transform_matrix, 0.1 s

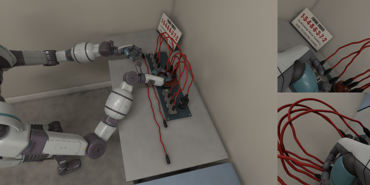R 975 -112 960, 90 36 -24, 33 -93 -15, 0, tips 23 45 133, 27 71 136, 9 56 78. L 896 115 919, 42 -88 -24, -88 -45 12, 8, tips 24 -38 134, 26 -79 135, 9 -54 93. Base. Camera 491 -655 1835, 24 47 -85, 89 -46 0
right matrix: 0.274 0.331 0.903 0.975 -0.059 -0.931 0.360 -0.112 0.960 -0.152 -0.236 0.960; gripper: 0.000; thumb: 0.023 0.045 0.133; index: 0.027 0.071 0.136; middle: 0.009 0.056 0.078
left matrix: 0.216 -0.883 0.416 0.896 -0.157 -0.452 -0.878 0.115 0.964 0.124 -0.236 0.919; gripper: 0.008; thumb: 0.024 -0.038 0.134; index: 0.026 -0.079 0.135; middle: 0.009 -0.054 0.093
base: 0.000 0.000 0.000

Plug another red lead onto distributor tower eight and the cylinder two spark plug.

right matrix: 0.273 0.331 0.903 0.975 -0.060 -0.931 0.359 -0.112 0.960 -0.152 -0.235 0.952; thumb: 0.025 0.052 0.131; index: 0.028 0.064 0.133
left matrix: 0.216 -0.883 0.416 0.896 -0.156 -0.452 -0.878 0.115 0.964 0.125 -0.236 0.919; thumb: 0.024 -0.039 0.134
